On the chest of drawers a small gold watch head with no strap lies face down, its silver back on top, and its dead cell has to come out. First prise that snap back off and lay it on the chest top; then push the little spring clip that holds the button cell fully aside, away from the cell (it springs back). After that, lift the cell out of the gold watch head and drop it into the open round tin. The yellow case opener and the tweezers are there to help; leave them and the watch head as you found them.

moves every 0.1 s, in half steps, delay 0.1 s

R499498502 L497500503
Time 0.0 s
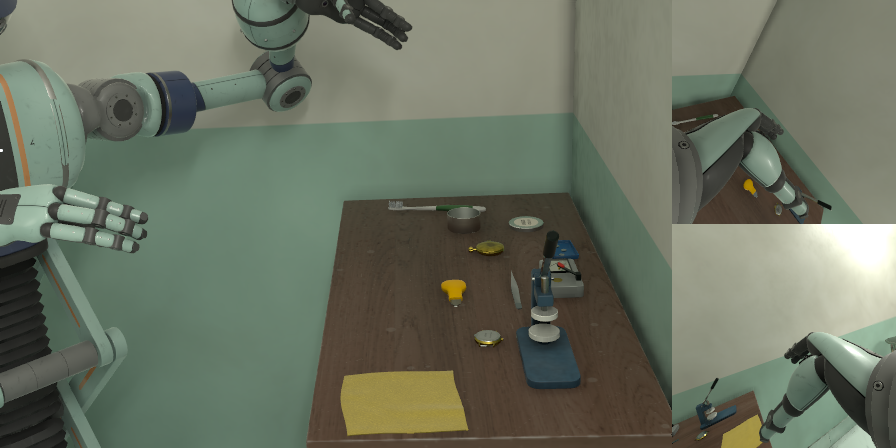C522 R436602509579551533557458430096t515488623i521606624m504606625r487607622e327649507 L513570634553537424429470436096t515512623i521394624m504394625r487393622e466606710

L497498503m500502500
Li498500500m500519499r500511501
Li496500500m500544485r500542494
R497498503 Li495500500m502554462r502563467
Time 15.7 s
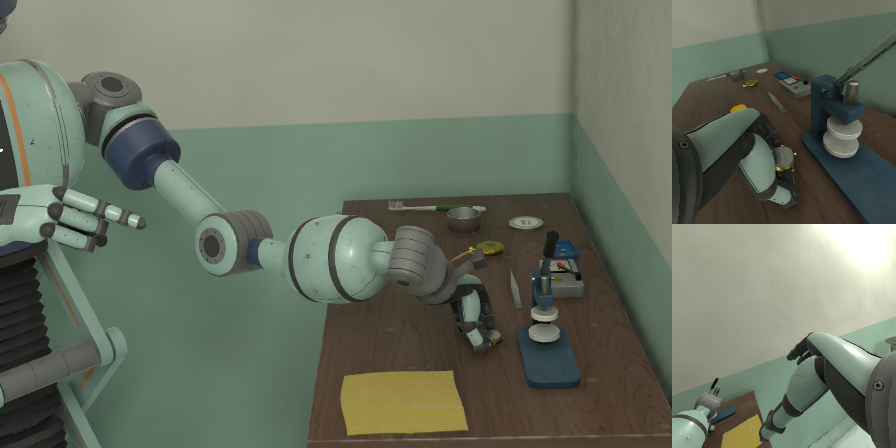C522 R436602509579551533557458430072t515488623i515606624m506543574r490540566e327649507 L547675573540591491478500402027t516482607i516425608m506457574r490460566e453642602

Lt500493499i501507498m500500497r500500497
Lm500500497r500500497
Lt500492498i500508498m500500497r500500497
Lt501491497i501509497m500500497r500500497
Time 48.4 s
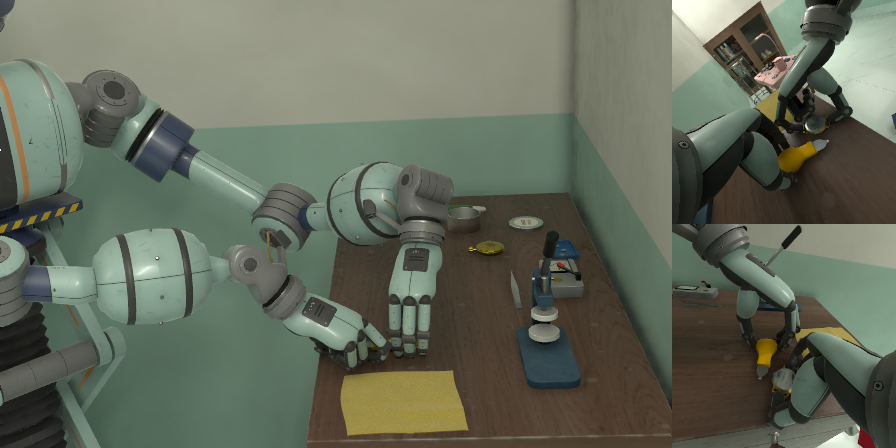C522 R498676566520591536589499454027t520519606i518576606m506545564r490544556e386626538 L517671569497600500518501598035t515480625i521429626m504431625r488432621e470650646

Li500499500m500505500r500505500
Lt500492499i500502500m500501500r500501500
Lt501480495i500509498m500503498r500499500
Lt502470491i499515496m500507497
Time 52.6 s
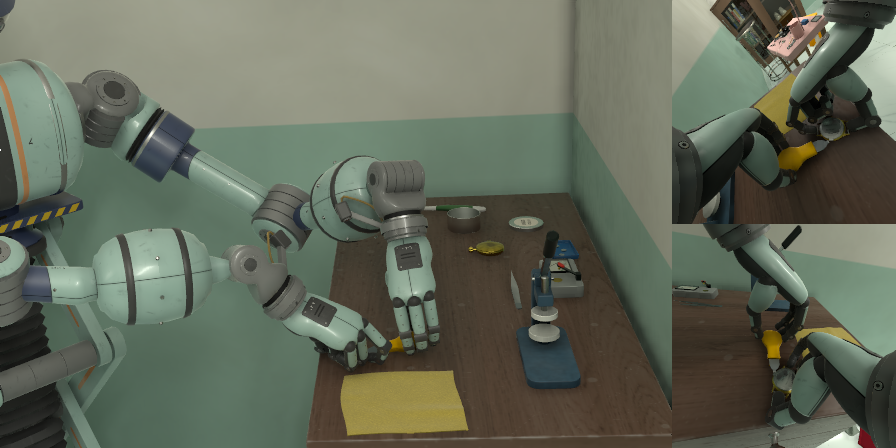C522 R498676566520591536589499454027t520519606i518576606m506545564r490544556e386626538 L519668567511599512495489599031t515476624i521429625m504433625r488437621e470650646

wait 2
L500498500
hold
L502500501
L502502501
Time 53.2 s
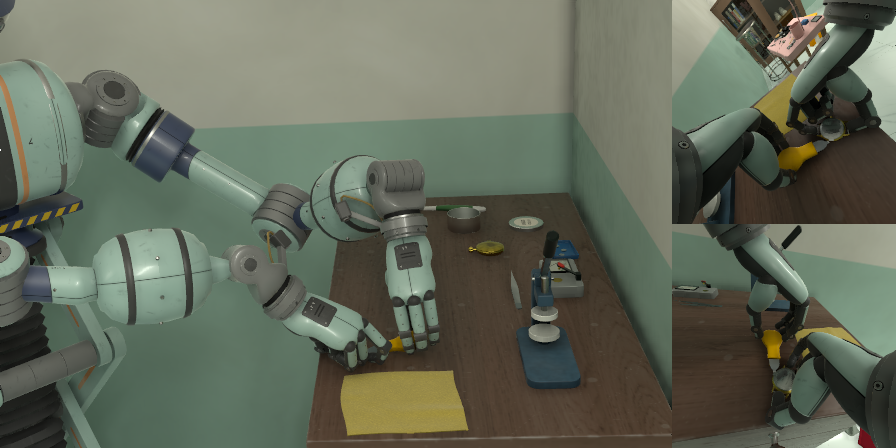C522 R498676566520591536589499454027t520519606i518576606m506545564r490544556e386626538 L519667567511599512495489599031t515476624i521429625m504433625r488437621e470650646

hold
hold
hold
L502502501
L505502503
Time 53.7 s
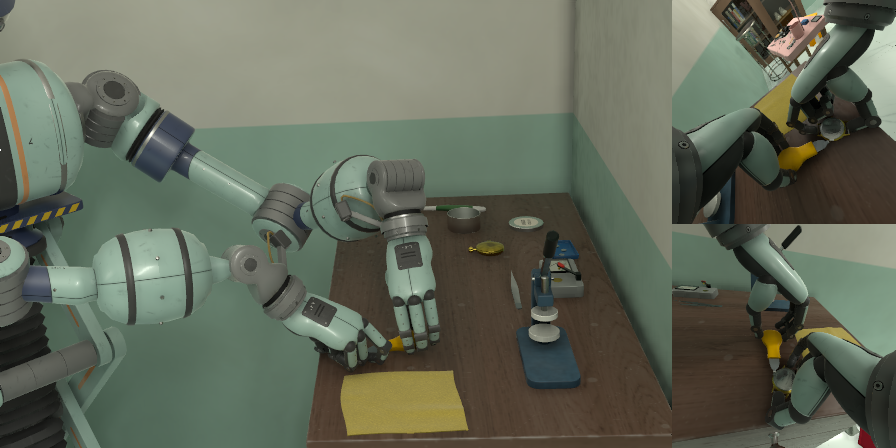C522 R498676566520591536589499454027t520519606i518576606m506545564r490544556e386626538 L519667567511599512495489599031t515476624i521429625m504433625r488437621e470650646

L505500503
L502500501
hold
L499502498
L498502499
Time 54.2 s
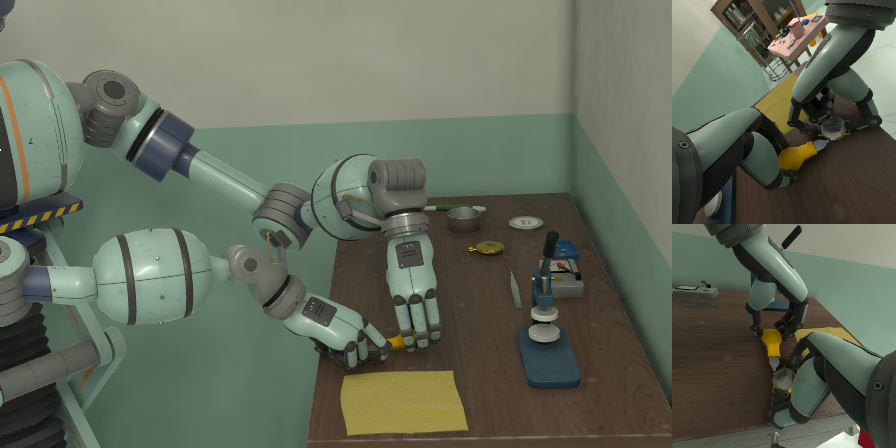C522 R498676566520591536589499454027t520519606i518576606m506545564r490544556e386626538 L520667567511599512495489599031t515476624i521429625m504433625r488437621e471649646

L498502499
hold
hold
L502504499
L499504498
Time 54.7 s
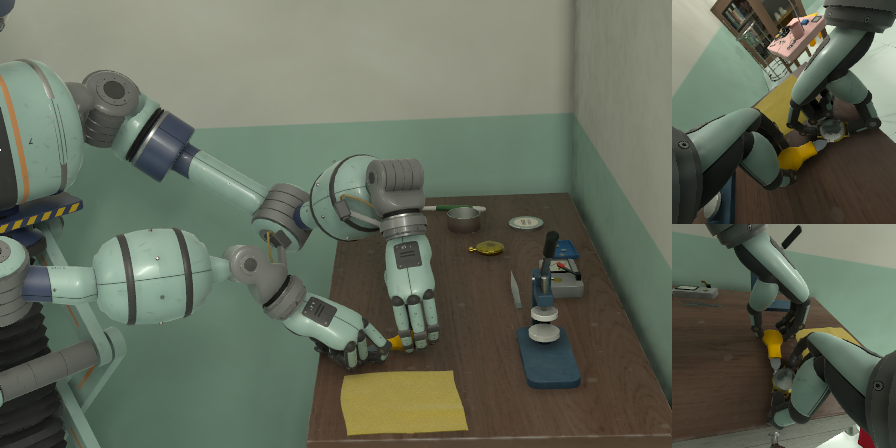C522 R498676566520591536589499454027t520519606i518576606m506545564r490544556e386626538 L519667567511599512495489599031t515476624i521429625m504433625r488437621e470649645

L499504498
L500506500
hold
Lt505472491i500518495m500511496
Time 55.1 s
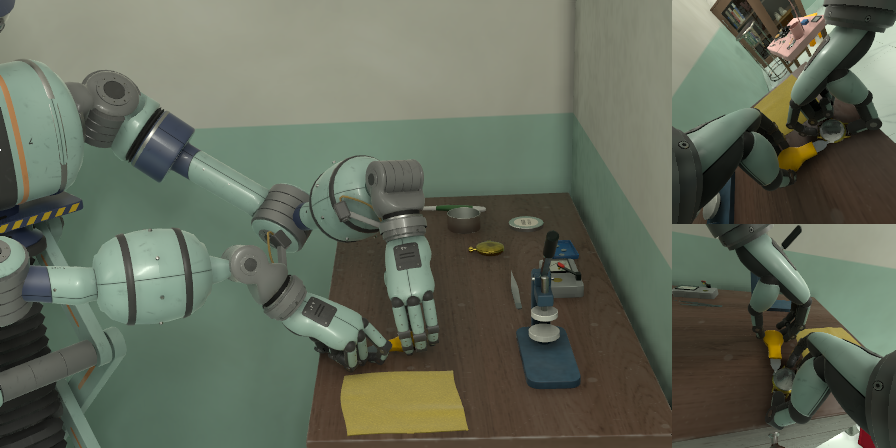C522 R498676566520591536589499454027t520519606i518576606m506545564r490544556e386626538 L519667566511599512495489599031t514476624i521430625m504432625r488437621e470650645

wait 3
L502502501
L501502504
L499502504
L497504505
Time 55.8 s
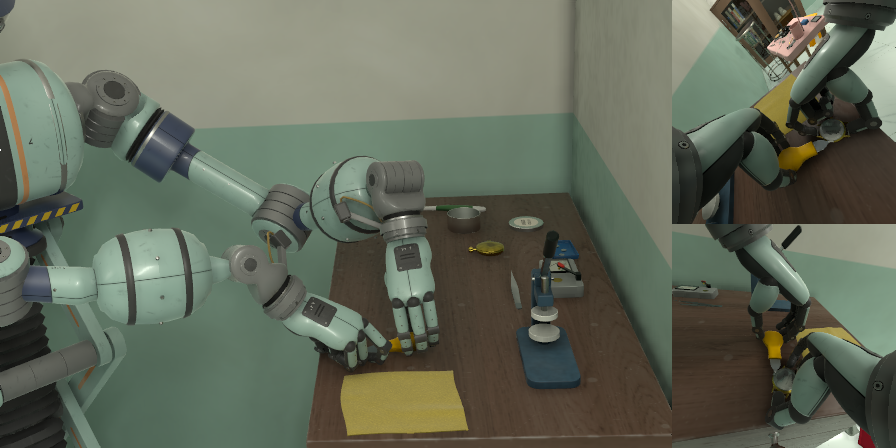C522 R498676566520591537589499454027t520519606i518576606m506545564r490544556e386626538 L519668567511599512495489599030t515476624i522430625m503433625r488437621e470650646

L497502505
L497502503
L499502502
hold
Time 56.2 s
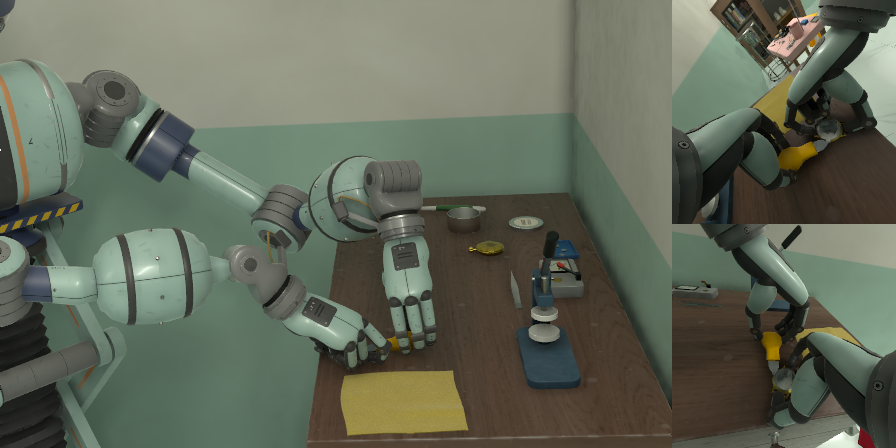C522 R498676566520591536589499454027t520519606i518576606m506545564r490544556e386626538 L518668567511599512495489599030t515476624i522430625m503433625r488437621e470650646

hold
hold
L500498500500500494500
L496494501498500486500
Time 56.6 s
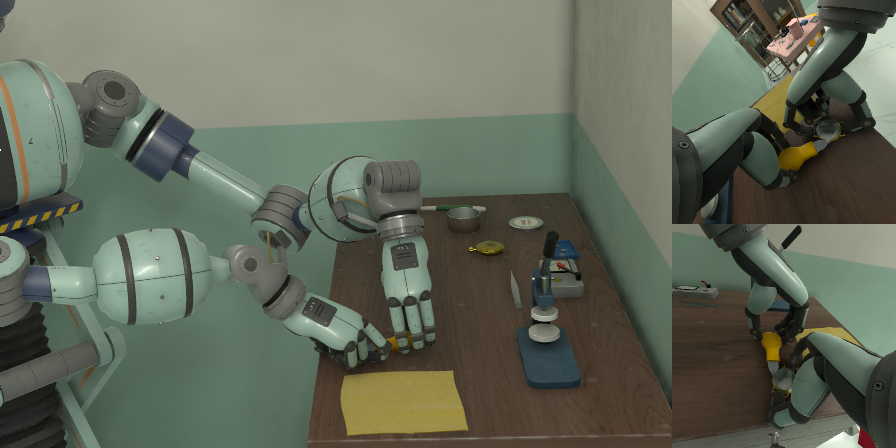C522 R498676566520591536589499454027t520519606i518576606m506545564r490544556e386626538 L518667567512599512495489599030t515476624i522430625m503433625r488437621e470650647

L496494501498500484500
L496494501498500486500
L498498501499500490500
Lt505472491
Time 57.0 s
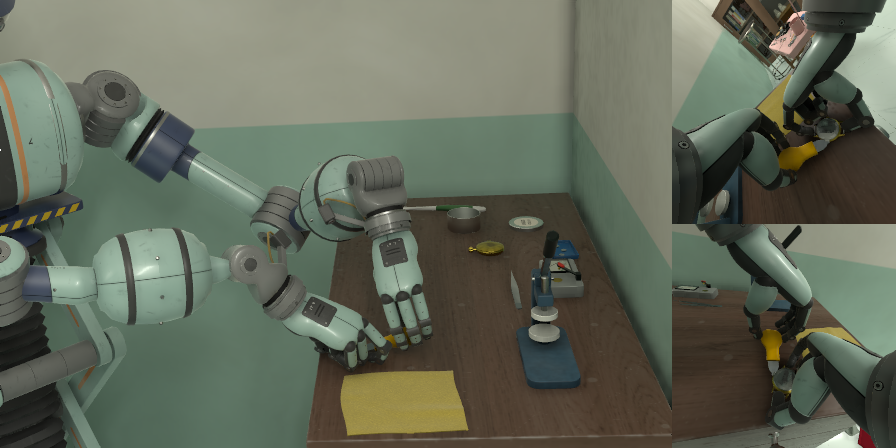C522 R498676566520591536589499454027t520519606i518576606m506545564r490544556e386626538 L517666567523597511494490599030t515476624i522430625m503433625r488437621e469652649

hold
hold
L498498501500500494500
L496496499499500490500
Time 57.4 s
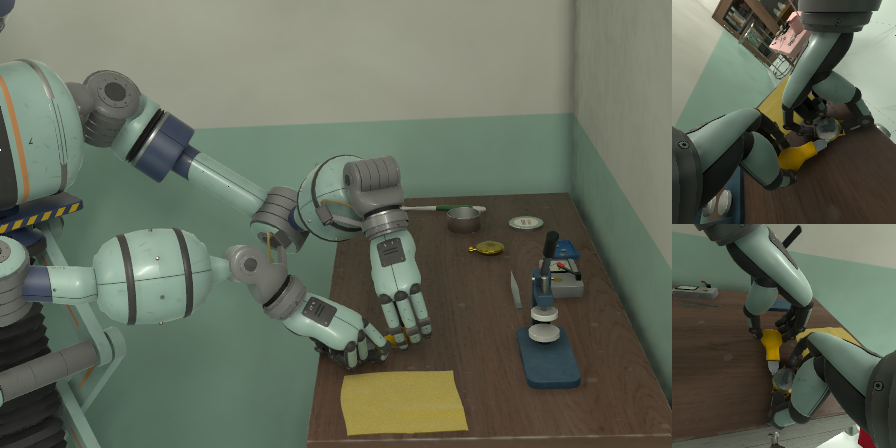C522 R498676566520591536589499454027t520519606i518576606m506545564r490544556e386626538 L517666567523597511494490599030t515476624i522430625m503433625r488437621e469652650

L496498501500500492500
hold
hold
hold
L496498501498500494500
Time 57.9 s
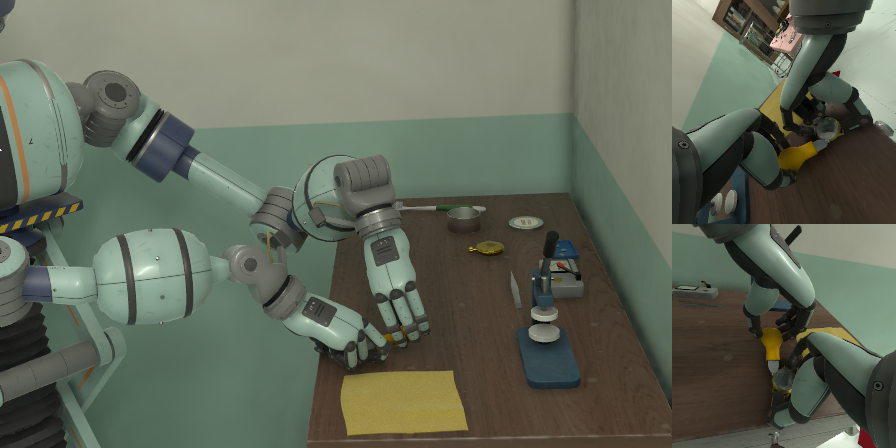C522 R498676566520591536589499454027t520519606i518576606m506545564r490544556e386626538 L517665567529595511494490599030t515476624i522430625m503433625r488437621e469653651

L494496500497500490500
L494498500498500492500
hold
hold
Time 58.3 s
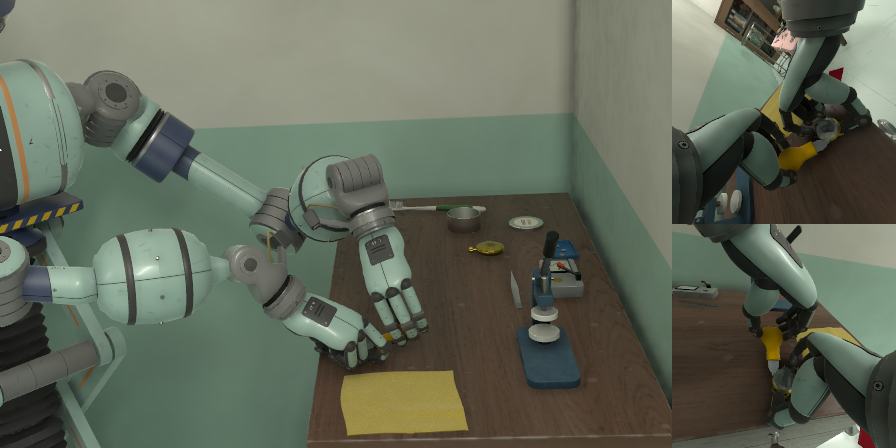C522 R498676566520591536589499454027t520519606i518576606m506545564r490544556e386626538 L516664567534594510493492599030t514476624i522430625m503433625r488437621e468654652

L496498501501500496500t507472491
L494496502499500490500
L494498500
hold
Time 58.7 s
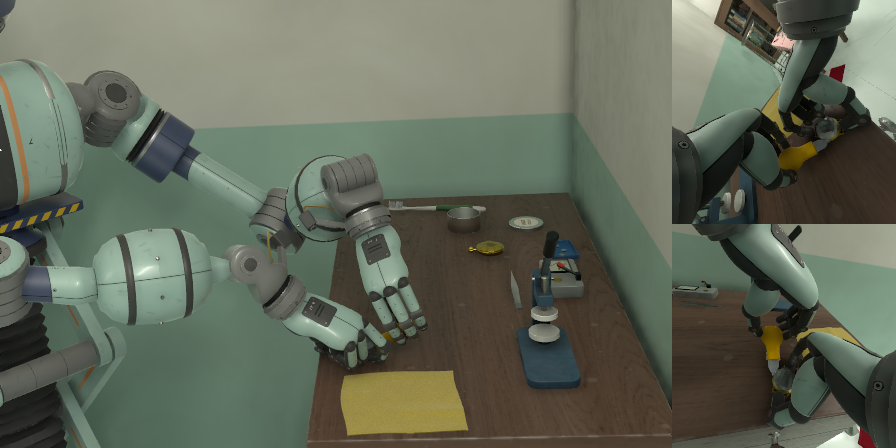C522 R498676566520591537589499454027t520519606i518576606m506545564r490544556e386626538 L516663567537592510493492599030t515476624i522430625m503433625r488437621e468654653

hold
L494498500501500496500
L492496500499500490500
hold
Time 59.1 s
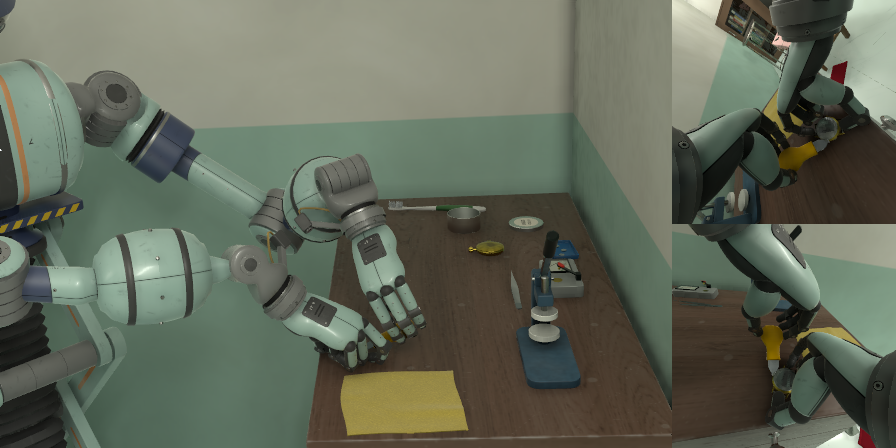C522 R498676566520591537589499454027t520519606i518576605m506545564r490544556e386626538 L516663567541591510492492599030t515476624i522430625m503433625r488437621e468654653

hold
L496500499500500500500
Lt500481492i499510497m501507498r500502500
Lt498491497i499506499m500505500r500505500
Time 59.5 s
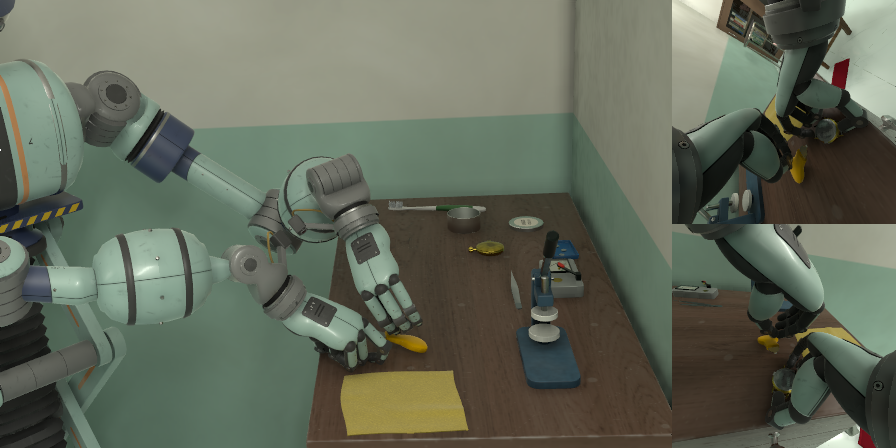C522 R498676566520591537589499454027t520519606i518576606m506545564r490544556e386626538 L515662567543590510492493599000t520454618i521443622m504443622r488437621e468655654

Lt496514507i500493504m500496504r500502500
Lt497512507i501497503m500497504r500504500
Lt498507505i501500502m500501503r500505500
Lt499497501i500504500m500504500
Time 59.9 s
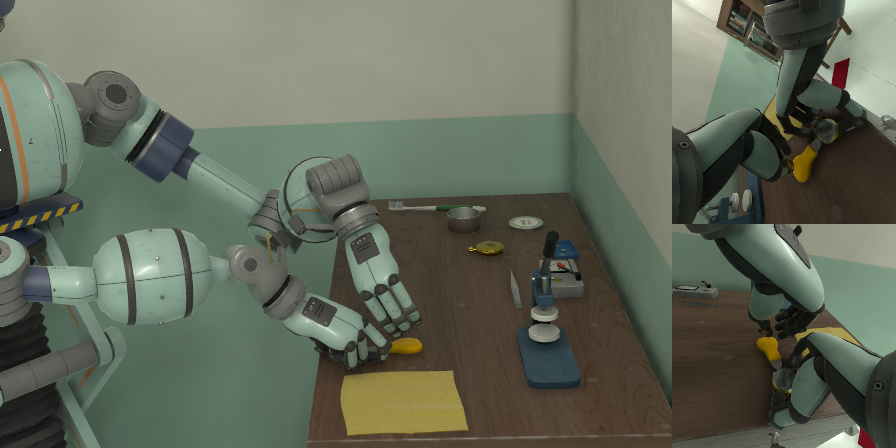C522 R498676566520591537589499454027t520519606i518576606m506545564r490544556e386626538 L515662567543590510492493599008t516464624i521439625m504442625r488441622e468655654

Lt500494500i500506500m500506500r500505500
L502502501499500502500t500503500i500500499m500496500r500496500
L504504501498498509500t500509500i500495500m500492500r500492500
L509506502496496516500t500512500i500490500m500488500r500489500
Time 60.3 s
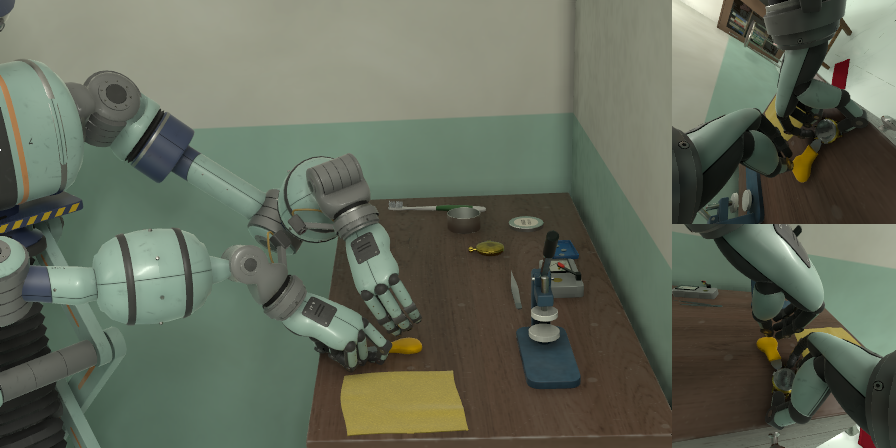C522 R498676566520591537589499454027t520519606i518576606m506545564r490544556e386626538 L515662567542590509492493599004t515462625i521443625m504444626r488443622e468655654

L513506503493492522500t500512500i500489501m500489500r500490500
L516508504491490527500t500511500i500489500m500489500r500489500
L516508506491490529500t500511500i500489500m500489500r500489500
L516508506491492529500t500510500i500491500m500491500r500490500
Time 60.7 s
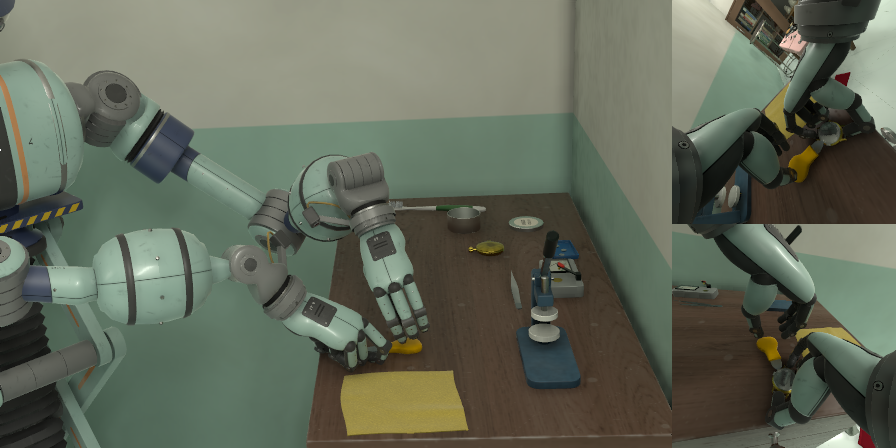C522 R498676566520591537589499454027t520519606i518576606m506545564r490544556e386626538 L516664568526596507488497599033t515477625i521429626m504429625r488429622e468654653

L516508504491492527500m500494500
L516510504491490527500
L513508503492492523500
L511506503493494520500
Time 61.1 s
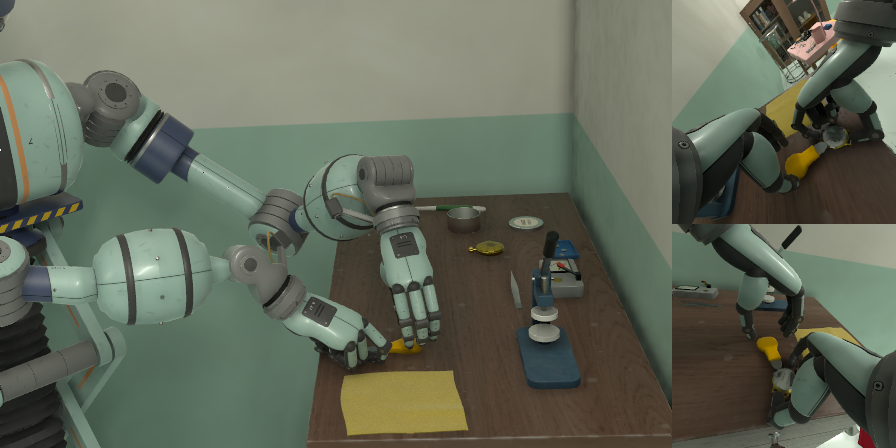C522 R498676566520591536589499454027t520519606i518576606m506545564r490544556e386626538 L519665568505600501481500598048t515485625i521422626m504422626r488421622e468653650

L509506504496496516500
L507506502497496511500
hold
hold
